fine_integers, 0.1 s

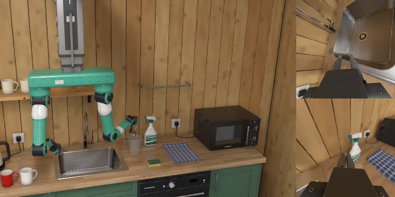R 383 -532 1184, 79 -45 -41, -55 -82 -15, 8. L 267 80 1040, 66 -39 -65, -75 -28 -60, 26. Base. Camera -2209 166 2259, 91 -28 -31, -28 -96 2
38267,-53223,118407,23449,-8411,15826,797,26655,7964,104044,-20528,17852,-12413,2554,0,0,0

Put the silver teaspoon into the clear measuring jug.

38683,-53160,112704,24514,-8899,14263,36,26658,7963,104044,-20522,17854,-12409,2554,1,-9,0
